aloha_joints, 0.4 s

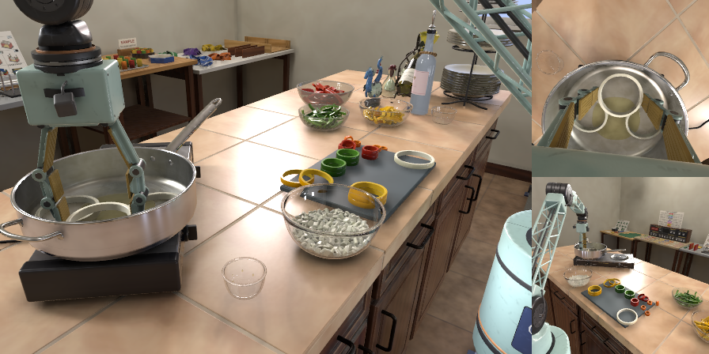R joints 47 45 65 0 71 92, 679 -686 141, -1 1 -100, 66 -75 -1, 108. Torso joints 54. Base. Camera 1004 -106 493, -73 -53 -43, -59 81 0
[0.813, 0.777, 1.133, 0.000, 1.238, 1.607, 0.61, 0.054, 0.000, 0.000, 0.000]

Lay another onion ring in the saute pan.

[0.811, 0.778, 1.146, 0.002, 1.219, 1.608, 0.59, 0.054, 0.000, 0.000, 0.000]
